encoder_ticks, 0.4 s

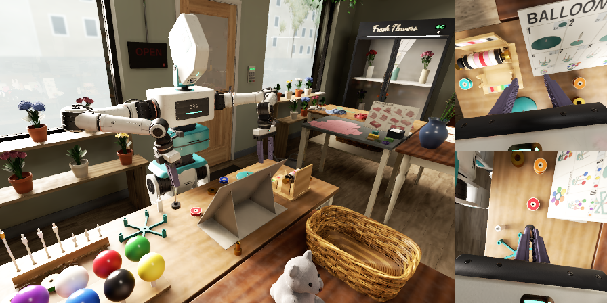R joints 111 70 -111 125 -78 75 141, 362 -246 203, 0 21 -98, 100 1 0, 7. L joints 102 53 -99 114 89 -83 59, 455 230 217, 15 1 -99, -2 -100 -1, 63. Torso joints 403. Base. Camera 1174 -702 733, -68 63 -38, 67 74 3
3306,2848,781,3468,1162,2900,3653,7,3205,2654,918,3343,3056,1100,2725,63,403,0,0,2048

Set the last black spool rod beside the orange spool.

3244,2626,805,3425,1162,2826,3677,0,3206,2656,920,3346,3058,1101,2737,63,403,0,0,2048
